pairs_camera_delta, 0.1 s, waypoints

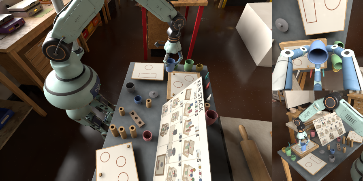R 215 -177 866, 8 64 76, 72 -57 40, 50, tips 0 -32 146, 29 17 146, -29 17 146. Base. Camera 705, -9 -64 -76

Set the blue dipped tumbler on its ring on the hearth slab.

position x=+0 y=+0 z=+0 rotation rx=-0.1 ry=-0.3 rz=-0.4 grip=-14 thumb thumb_x=+0 thumb_y=+12 thumb_z=-4 index index_x=-13 index_y=-8 index_z=-5 middle middle_x=+13 middle_y=-10 middle_z=-5 | base forward=+94 left=+16 turn_left=-3.5
